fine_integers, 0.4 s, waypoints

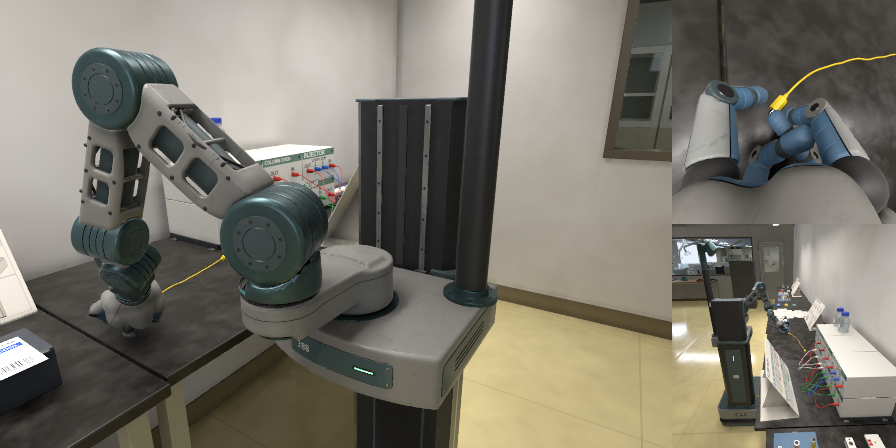R 213 -444 812, -28 -64 -72, -75 61 -26, 9, tips 0 -41 158, 3 0 151, 0 -13 138, 23 0 98. Base. Camera 607 357 1250, -78 -55 -29, -57 82 -2
21254,-44372,81158,9536,-23094,7063,906,0,-4135,15750,286,0,15110,0,-1329,13766,2328,0,9791,0,0,0

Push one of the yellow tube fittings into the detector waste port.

18669,-45200,85505,8685,-23301,6785,1681,0,-4125,15754,-1194,0,13924,0,-567,14447,2325,0,9778,22,0,-3
